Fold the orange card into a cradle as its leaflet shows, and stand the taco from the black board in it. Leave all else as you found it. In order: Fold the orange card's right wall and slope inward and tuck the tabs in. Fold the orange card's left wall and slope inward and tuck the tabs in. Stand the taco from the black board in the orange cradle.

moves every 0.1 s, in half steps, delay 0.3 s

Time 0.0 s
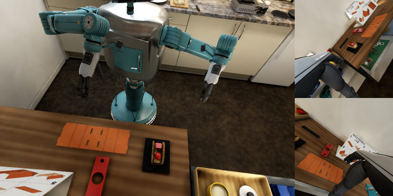C551 R456623359500600500466500406096t515488623i521606624m504606625e406595422 L577639376500600500534500594096t515512623i521394624m504394625e615639443

hold
R500494500 L500496500
R501482503e507504498 L499484502e497498489
R501466503e511502497 L501468503e495490484
R501454503e516492501 L501454503e495474484
R501444503e520480504 L501444503500500500500e497462482
R500444500497500501500e519474506 L500444500e499458485
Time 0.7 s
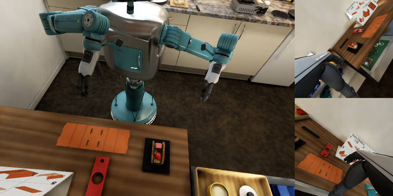C551 R456619360500600500466500406096t515488623i521606624m504606625e407595422 L577636377500600500534500594096t515512623i521394624m504394625e614638441

R500450500e516470507 L500448500e499456491
R500454500500500500500e515470507 L500452500e499456496
R498454499e516470507 L500454500e499458496
R501456498e515470507 L499456497e499458497
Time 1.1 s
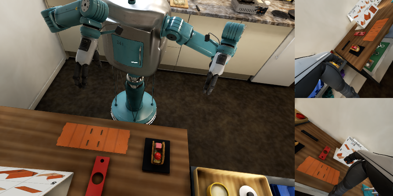C551 R456608360500600499466499406096t515488623i521606624m504606625e411590423 L577624377500600500534500594096t515512623i521394624m504394625e614629438

R501456498e517470506 L499456497e499458496
R501460498e515476505 L501458498e497462495
R499466497e515480505 L500464500e495468496
R499478497e513488504 L498476499e494478500
